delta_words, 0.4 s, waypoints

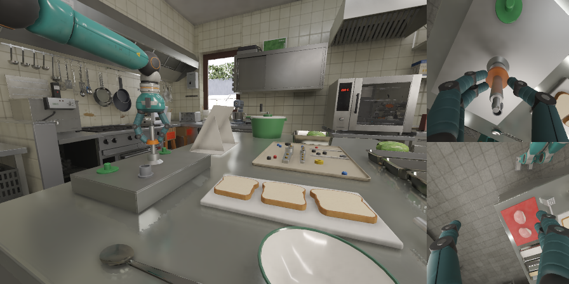R 519 -213 -219, 0 100 0, -71 0 71, 126, tips 0 -75 146, 12 74 147, -12 74 147. L -207 89 584, -2 100 4, 99 2 13, 32, tips 0 25 146, 12 -25 146, -12 -23 146. Base. Head 45 10. Camera 231, 0 17 98, 100 0 0

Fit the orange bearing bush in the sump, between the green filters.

R right 0 tipaway 0 L down 29 away 1 tipleft 1 close 15t500489497i500510497m500506499 B500500500
